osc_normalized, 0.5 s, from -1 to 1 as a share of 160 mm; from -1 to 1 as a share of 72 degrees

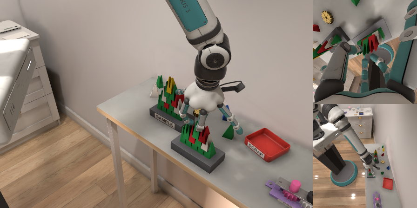R 596 87 148, 1 22 -98, -82 -56 -13, 30, tips 0 -23 146, 112 -36 130, 14 18 147, -14 19 147, -112 -36 130. Base. Camera 352 -503 652, 16 80 -58, 98 -20 -2

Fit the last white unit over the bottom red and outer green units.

[-0.104, 0.432, 0.282, 0.006, -0.105, 0.320, 0.62, 0.000, 0.000, 0.000, 0.000, 0.000, 0.000, 0.000, 0.000, 0.000, 0.000, 0.000, 0.000, 0.000, 0.000, 0.000, 0.000, 0.000, 0.000]
